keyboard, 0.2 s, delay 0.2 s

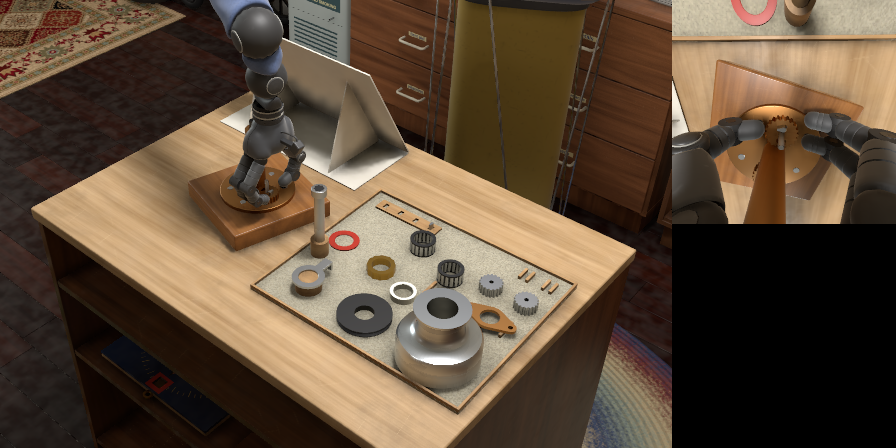R -126 1101 1490, -1 100 1, -69 0 -72, 45, tips 0 -35 159, 15 33 160, -15 33 161. Base. Camera 1175, 0 62 78, 100 0 0

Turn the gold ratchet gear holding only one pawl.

> d1 f5 w1 x1
